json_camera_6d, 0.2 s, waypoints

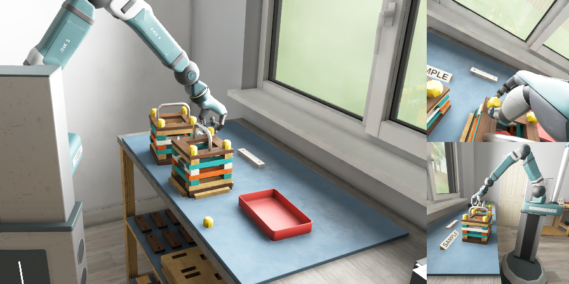R -10 -41 1504, -18 83 53, 97 5 24, 10, tips 13 29 124, 17 64 124, 7 43 70. Base. Camera 714, 3 -92 -38
{"arm": {"position": [-0.010, -0.041, 1.504], "rotation": [-0.168, -0.560, 0.811, 0.970, 0.053, 0.237], "gripper": 0.010, "thumb": [0.013, 0.029, 0.124], "index": [0.017, 0.064, 0.124], "middle": [0.007, 0.043, 0.070]}, "base": [0.000, 0.000, 0.000]}

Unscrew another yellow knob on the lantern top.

{"arm": {"position": [-0.009, -0.042, 1.506], "rotation": [-0.579, -0.284, 0.765, 0.810, -0.094, 0.578], "gripper": 0.000, "thumb": [0.019, 0.064, 0.108], "index": [0.022, 0.031, 0.108], "middle": [0.007, 0.043, 0.068]}, "base": [0.000, 0.000, 0.000]}
